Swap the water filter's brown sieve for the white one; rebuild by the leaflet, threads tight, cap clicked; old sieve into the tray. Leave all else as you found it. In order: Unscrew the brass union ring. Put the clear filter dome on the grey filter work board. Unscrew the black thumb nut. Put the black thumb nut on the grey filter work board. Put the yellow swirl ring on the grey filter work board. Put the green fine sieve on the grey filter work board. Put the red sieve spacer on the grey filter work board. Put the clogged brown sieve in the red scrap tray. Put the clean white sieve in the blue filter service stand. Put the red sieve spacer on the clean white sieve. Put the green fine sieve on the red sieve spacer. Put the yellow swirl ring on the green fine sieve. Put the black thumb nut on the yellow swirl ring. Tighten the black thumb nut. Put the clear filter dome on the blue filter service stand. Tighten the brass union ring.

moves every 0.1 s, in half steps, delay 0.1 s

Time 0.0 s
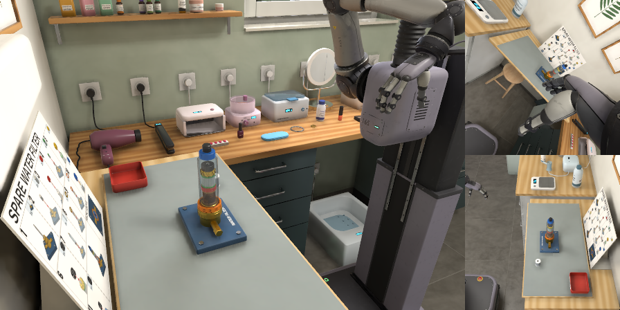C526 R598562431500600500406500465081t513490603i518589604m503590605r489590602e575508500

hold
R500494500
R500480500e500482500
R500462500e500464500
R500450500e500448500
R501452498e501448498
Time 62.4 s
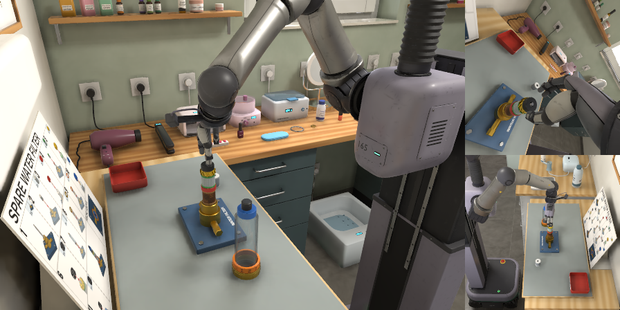C526 R488585418500600500487500599043t513512605i520568605m505567605r492534555e539505441

R502526498500570500500i500502500e466536481
R502518498500542500500
hold
hold
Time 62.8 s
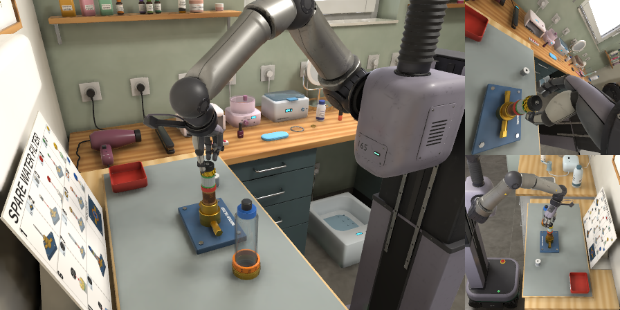C526 R488589417500600500532500595045t513511605i520568605m505568605r492534555e532512437

R502500500
hold
hold
R502500500t500509500i500491500m500492500
Rt500513500i500488500m500488500
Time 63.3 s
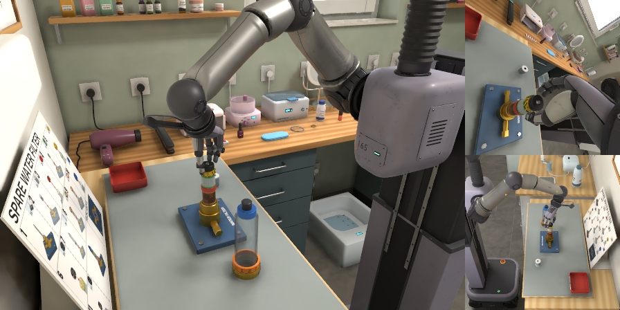C526 R488589418500600500533500594045t513511605i520568605m505568605r492534555e532512437

R502500500500498502500i500488500m500488500
Rt500505500i500495500m500494500
R502500500500492500500t501506498m500499499
R502500500500484500500t502517495i499495498m500495497r500500498
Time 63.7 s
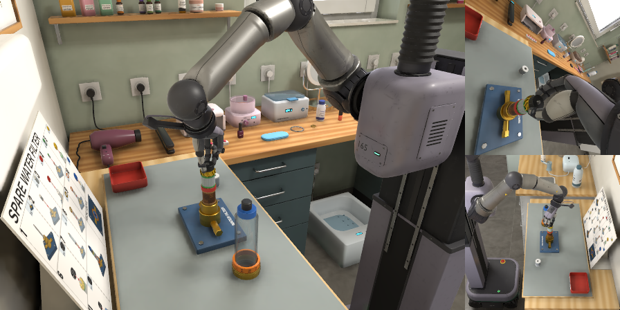C526 R488589418500600500532500595025t513520605i520557605m505557605r492534555e533511437

R502500500500474500500t503526490i498490496m500490495
R504498501500464500500t502526490i498489496r500500497
R504498503500448500500t502526490i499487496m500488496
R504496503500430500500r500500498e524472517
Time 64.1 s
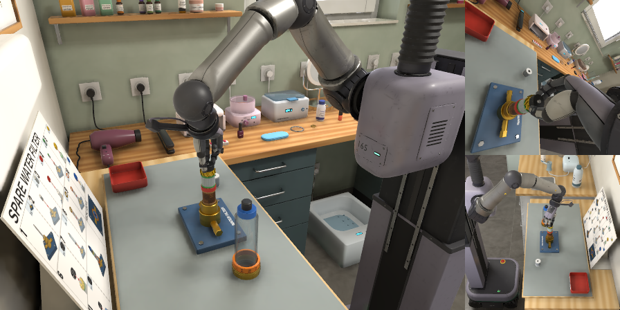C526 R488590417500600500519500598021t514523604i519556604m505557604r492534553e534510437

R502496502500402500500t500526490r500500498
R502498502500374500500i498488497r500500498e540452550
R502498502500354500500
R502498502500344500500i498489497r500500498e543450586
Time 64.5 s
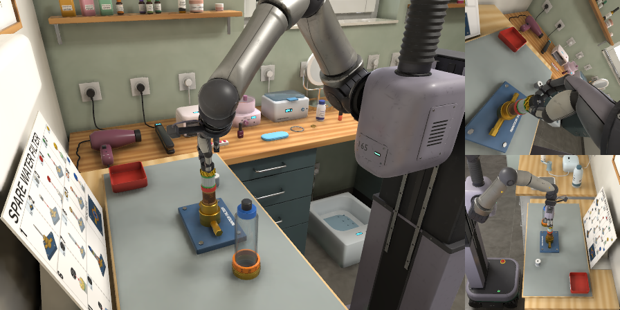C526 R488590417500600500469500595021t513522604i520555605m505556604r492534550e538505440

R502498502500340500500
R502498502500338500500e524470620
R502498502500338500500r500501498
R502498502500340500500
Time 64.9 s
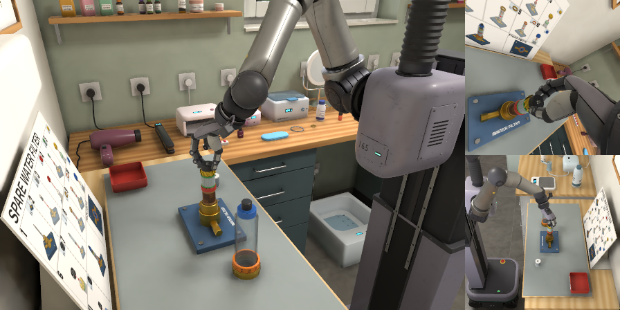C526 R488589417500600500409500541021t513522604i520555605m505556604r492534549e544498454

R502498502500348500500e487522648
R502498500498358500500
R502498500498370502500r500501499e460570652
R502498500498380502500
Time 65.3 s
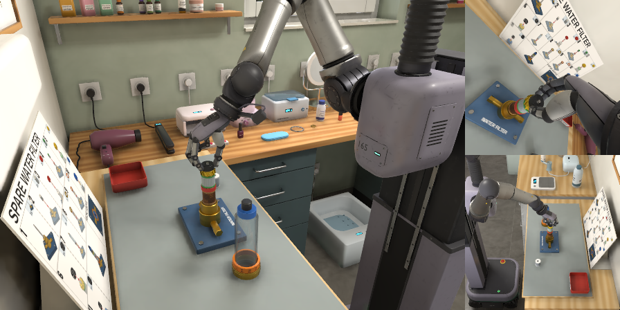C526 R489589417501600501407502464021t514523604i521556605m505556605r492535547e543500475

R502498500498386502500
R500498500498388502500
R500498500498384500500
R500498502498380500500
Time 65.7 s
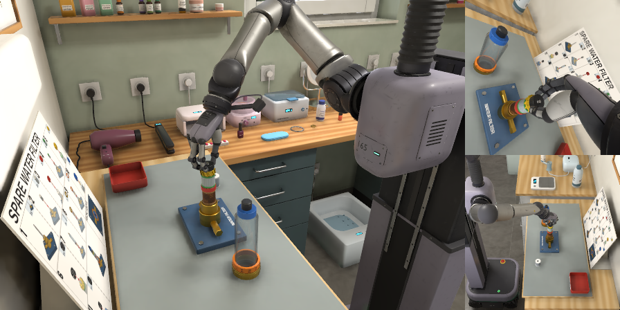C526 R489589417501600501444501417021t513523604i521556605m505557605r492536546e534515496

R500498502498368500500
R500498502498356500500
R500498500496346499500
R500498500496340499500
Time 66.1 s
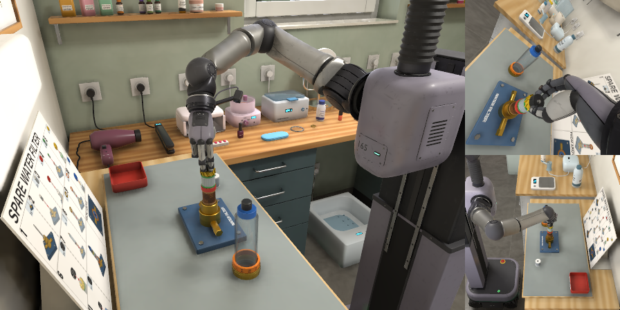C526 R489589418501600502509502400021t513524604i521556605m505557605r492536546e525533501

R502498498496338499500t501524491i498487496m500487495
R502498498496336499500e439518381
R502498498498336498500
R502498498498338498500
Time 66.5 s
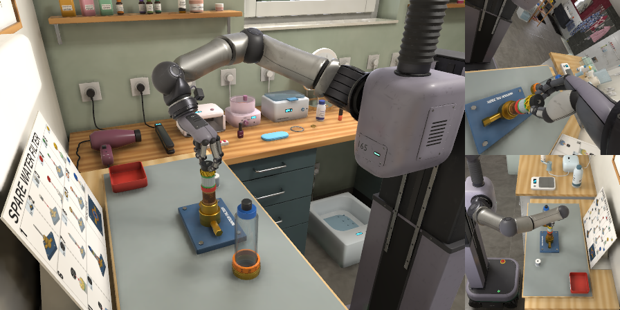C526 R488589418499600501581501441021t512524604i521556605m506558605r492536546e515537488

R504498499500356498500
R504498499500382498500
R504498499500420500500t504525491i497488496
R504498499500454500500
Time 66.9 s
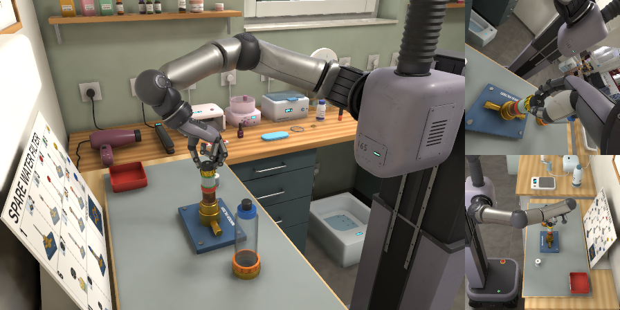C526 R488589418500600500599500511021t511523604i521555605m506557605r492536546e510538471

hold
hold
Rt504526490
hold
